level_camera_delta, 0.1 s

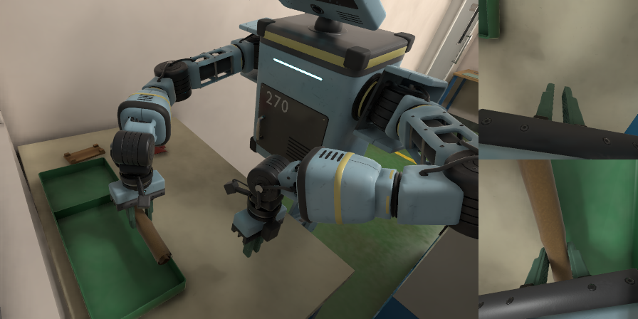R -168 537 486, 1 100 0, -78 1 -63, 30. L 105 515 413, 0 100 0, 78 0 63, 15. Base. Camera 1465, 8 55 83, 99 -15 0

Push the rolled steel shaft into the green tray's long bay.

R500497501500500500490 L500500501 B505502500
